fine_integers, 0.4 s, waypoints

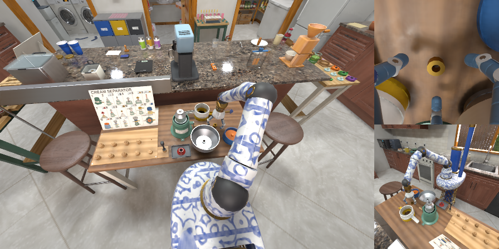R 556 -141 33, -1 1 -100, -88 47 1, 91, tips 0 -53 146, 46 27 147, -46 27 147. Base. Head -6 54. Camera 13 143 800, 58 -7 -81, -11 -99 0
55597,-14056,3283,16211,-26853,-147,9066,0,-5344,14648,4602,2655,14651,-4629,2666,14670,0,0,0,-1131,9432

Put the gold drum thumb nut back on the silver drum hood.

55535,-14063,675,16212,-26858,-139,6425,0,-3854,14652,3377,1956,14652,-3453,1965,14671,17,-3,1,-1127,9428
